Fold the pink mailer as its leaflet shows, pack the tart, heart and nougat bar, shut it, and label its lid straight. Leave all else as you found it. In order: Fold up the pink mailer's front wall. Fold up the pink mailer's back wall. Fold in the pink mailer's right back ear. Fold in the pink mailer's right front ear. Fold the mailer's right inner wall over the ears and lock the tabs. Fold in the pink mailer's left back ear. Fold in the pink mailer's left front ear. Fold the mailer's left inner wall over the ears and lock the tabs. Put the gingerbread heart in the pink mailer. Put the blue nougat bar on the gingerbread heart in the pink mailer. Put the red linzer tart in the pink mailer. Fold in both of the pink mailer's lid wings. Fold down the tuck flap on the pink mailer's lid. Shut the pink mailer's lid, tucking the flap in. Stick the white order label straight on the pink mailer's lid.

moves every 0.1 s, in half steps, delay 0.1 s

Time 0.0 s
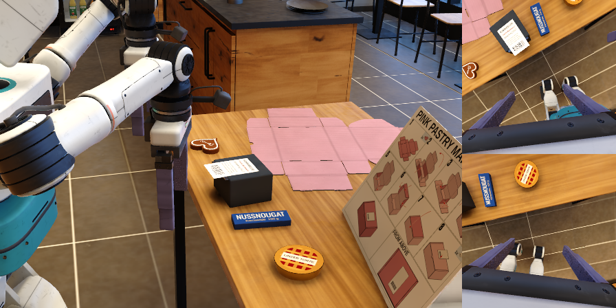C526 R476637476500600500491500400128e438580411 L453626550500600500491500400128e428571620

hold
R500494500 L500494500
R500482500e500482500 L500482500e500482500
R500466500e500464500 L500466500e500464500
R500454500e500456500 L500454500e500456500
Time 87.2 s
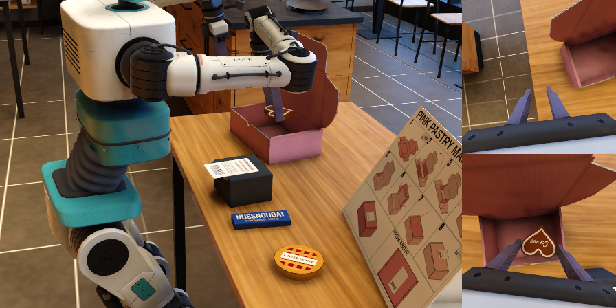C526 R532651630520598503516500401094e535596556 L497643697519598509525504403040e417594720

R502554496
R502560499
R502566499
R502568499
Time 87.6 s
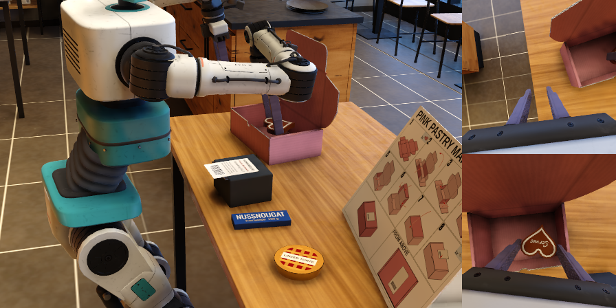C526 R532662630520598503516500401094e535602555 L497643696519598509525504403040e417594720

R500554500
R498540501
R498528501
R500520500
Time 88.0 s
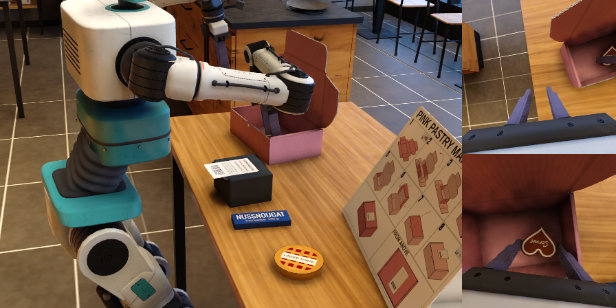C526 R533674630520598503516500401094e534609554 L497643696519598509525504403040e417594720

R500510500
hold
hold
R500500500500500500510
R500500500500500500509
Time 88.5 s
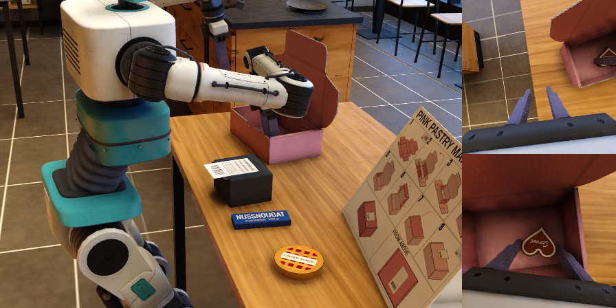C526 R532677630521598503517500401094e534610554 L497643696519598509525504403040e417594720

hold
hold
hold
hold
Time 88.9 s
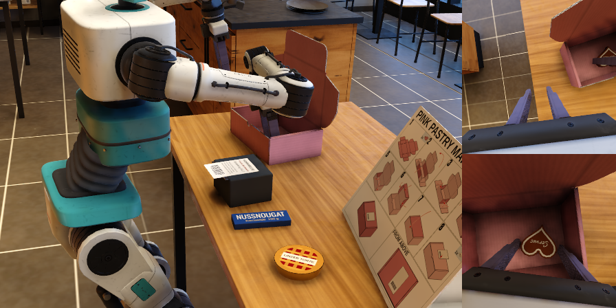C526 R532677630521598503517500401103e534610554 L497643696519598509525504403040e417594720

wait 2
R500482500e504484499
R500460500
R502438499
R500422500
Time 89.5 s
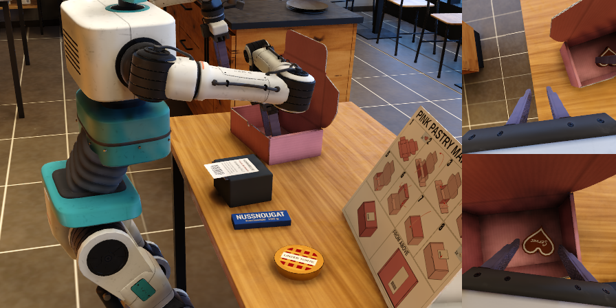C526 R532671630520598504516500401103e534608554 L497643697519598509525504403040e417594720

R499416496
R497420487500500503500
R496440467499500508500
R493462444496500514500e512476454
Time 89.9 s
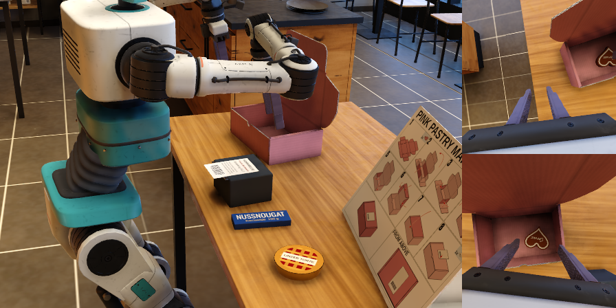C526 R532653628519598504517501401103e536600553 L497643697519598509525504403040e417594720

R489480411494500521500e515470423
R483488387496500527500e512486395
R481494376494500531500e504506385
R482496370493500532500e493512381 Le500498500
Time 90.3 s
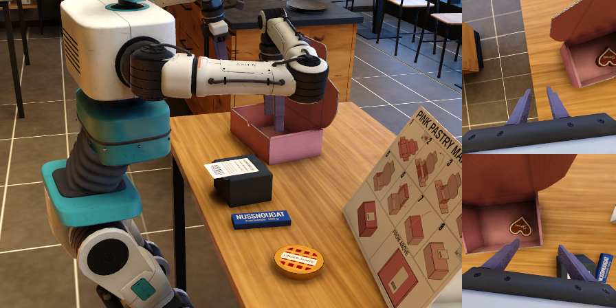C526 R529649607502600501517501401103e539595536 L497643696519598509525504403040e417594720

R480500369494500533500e482514383
R480506369494500531500
R480516369493498532500
R480520372493498532500
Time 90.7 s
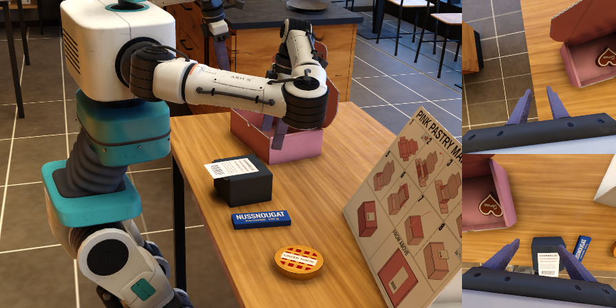C526 R525649578479598497517501401103e535598509 L497643696519598509525504403040e417594720

R481526373493500532500
R483532375494500531500
R482532380493500529500
R483532390493500526500
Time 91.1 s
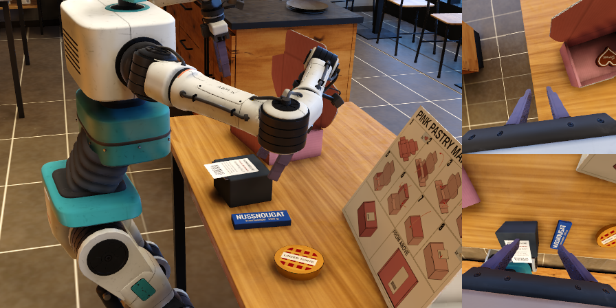C526 R521655550457590493517501402103e523601487 L497643696519598509525504403040e417594720

R487540418495500519500
R491548445496498511500
R494550471497498505500
R497546490
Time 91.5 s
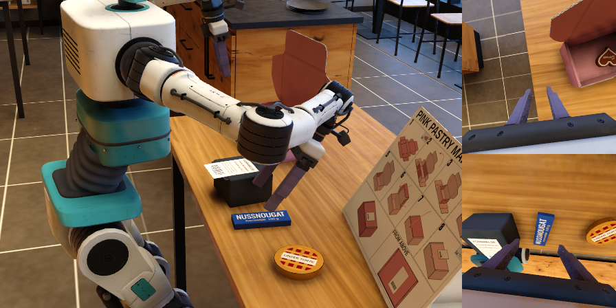C526 R519665533445583491518501402103e515601477 L497643696519598509525504403040e417594720

R497528500
hold
R500500500
hold
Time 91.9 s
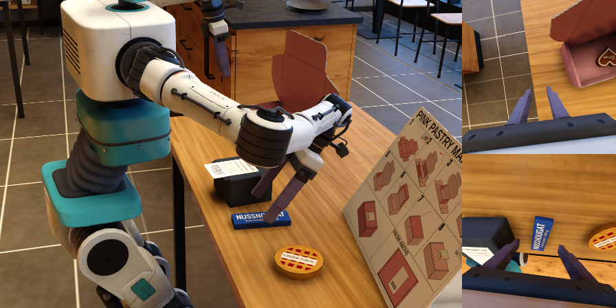C526 R518670533445583490518500402103e514603477 L497643697519598509525504403040e417594720

hold
hold
R504514502500502500474
R506530501500504500500
R503536500500504500500
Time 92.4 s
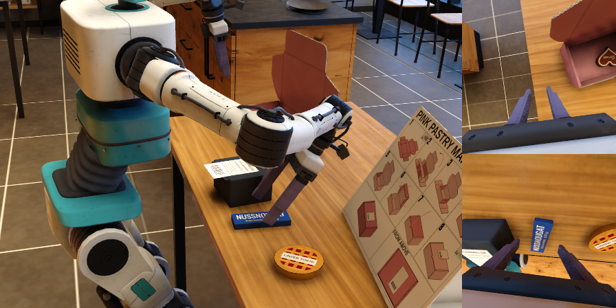C526 R519672533445583491517500401101e515603478 L497643696519598509525504403040e417594720

R501530502
R500518500
hold
hold
